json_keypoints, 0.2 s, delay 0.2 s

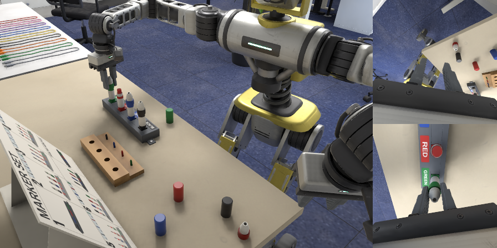R 310 -449 100, 0 0 -100, 100 8 0, 24. L 453 323 210, -31 -22 -92, 58 -82 0, 35. Base. Camera 854 387 601, -62 -54 -57, -66 75 1
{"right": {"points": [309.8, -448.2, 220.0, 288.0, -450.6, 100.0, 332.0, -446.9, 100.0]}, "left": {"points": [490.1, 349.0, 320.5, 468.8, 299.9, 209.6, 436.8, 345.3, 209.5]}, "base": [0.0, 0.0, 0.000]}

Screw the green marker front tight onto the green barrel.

{"right": {"points": [310.2, -448.5, 218.9, 296.9, -435.0, 98.9, 323.1, -462.8, 99.0]}, "left": {"points": [489.9, 348.5, 320.9, 468.6, 299.4, 210.0, 436.7, 344.8, 209.9]}, "base": [0.1, -0.1, 0.000]}
